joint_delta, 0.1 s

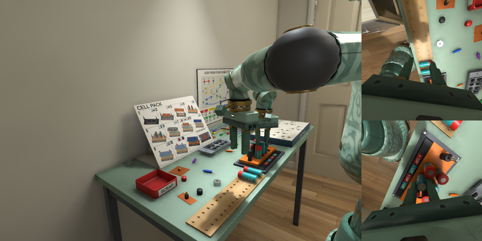R joints 87 16 -100 101 -131 95 110, 416 -21 82, 1 0 -100, 79 61 0, 25. L joints 96 59 -96 118 117 -100 149, 420 258 156, -1 -1 -100, 85 -53 0, 42. Torso joints 329. Base. Camera 223 840 388, 57 -79 -22, -82 -57 -5

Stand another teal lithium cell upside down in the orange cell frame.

R495499498495497496500475 B500500500
